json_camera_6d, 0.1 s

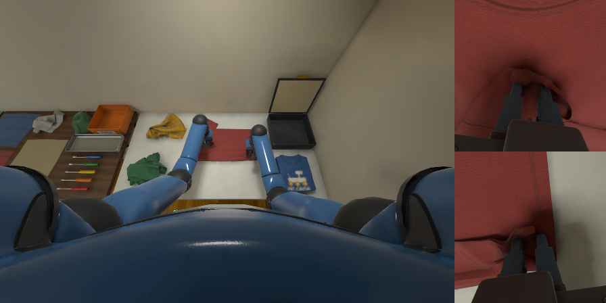R 150 9 920, 0 45 89, 100 0 0, 17. L -132 -51 952, 0 42 91, 100 1 0, 22. Base. Head 0 63. Camera 847, 0 -46 -89
{"right": {"position": [0.150, 0.009, 0.920], "rotation": [0.006, -0.891, 0.454, 1.000, 0.004, -0.005], "gripper": 0.017}, "left": {"position": [-0.132, -0.051, 0.952], "rotation": [0.008, -0.906, 0.424, 1.000, 0.007, -0.005], "gripper": 0.022}, "base": [0.000, 0.000, 0.000], "head": [0.003, 1.098]}

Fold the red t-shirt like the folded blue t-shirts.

{"right": {"position": [0.151, -0.004, 0.928], "rotation": [0.006, -0.890, 0.455, 1.000, 0.004, -0.005], "gripper": 0.014}, "left": {"position": [-0.132, -0.070, 0.962], "rotation": [0.008, -0.913, 0.408, 1.000, 0.007, -0.004], "gripper": 0.022}, "base": [0.000, 0.000, 0.000], "head": [0.003, 1.098]}
